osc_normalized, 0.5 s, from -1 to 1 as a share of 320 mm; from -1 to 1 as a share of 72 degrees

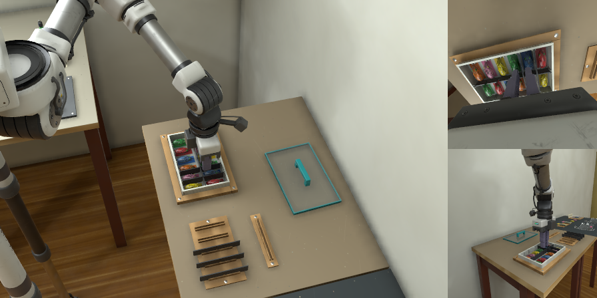R 586 10 40, 0 0 -100, -12 -99 0, 14. Base. Camera 303 -786 1071, 25 60 -76, 93 -38 0

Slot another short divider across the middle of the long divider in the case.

[-0.048, -0.222, 0.096, 0.000, 0.000, 0.000, 0.75, 0.000, 0.000, 0.000]
